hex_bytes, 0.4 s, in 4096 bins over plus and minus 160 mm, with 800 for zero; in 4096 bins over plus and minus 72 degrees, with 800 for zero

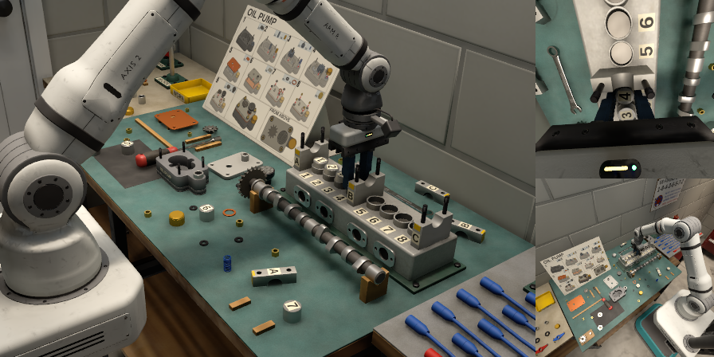R 178 615 1111, 0 100 0, -82 0 -57, 29. Base. Camera 709, 1 48 88, 100 -1 0

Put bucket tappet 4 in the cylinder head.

7FF8008007FE80E800A13800800800
